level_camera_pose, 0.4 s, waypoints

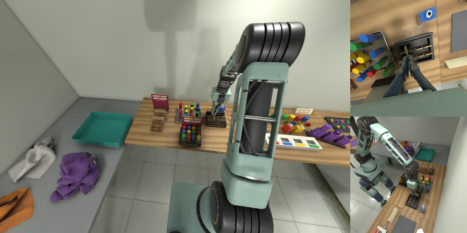R 262 579 536, 1 100 0, 99 -1 -10, 2. Base. Camera 679, 0 76 65, 100 0 0
R566645384501600500599499490002 B500500500

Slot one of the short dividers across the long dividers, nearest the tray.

R566648384500600500600500491000
